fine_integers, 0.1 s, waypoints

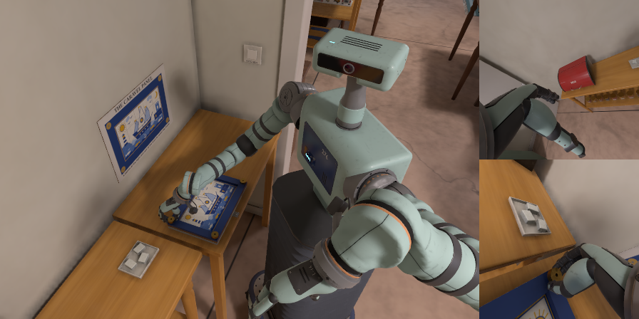R 511 -202 43, -1 0 -100, 97 -24 -1, 16, tips 10 24 104, 18 54 105, 3 52 105. L 377 415 575, 0 0 -100, -100 0 0, 81, tips 13 10 103, 18 -89 104, 3 -90 105. Base. Camera 511 600 1092, -23 -68 -70, -95 31 0
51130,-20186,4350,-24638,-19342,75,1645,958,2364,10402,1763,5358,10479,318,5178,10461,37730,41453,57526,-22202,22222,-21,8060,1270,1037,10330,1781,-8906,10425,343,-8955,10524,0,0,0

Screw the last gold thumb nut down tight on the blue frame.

51266,-20069,4395,-27183,-15656,72,71,1562,4904,9459,1698,3754,9862,350,4386,10125,37809,41484,57497,-22214,22224,-13,8060,1270,1037,10330,1781,-8906,10425,343,-8955,10524,19,18,8
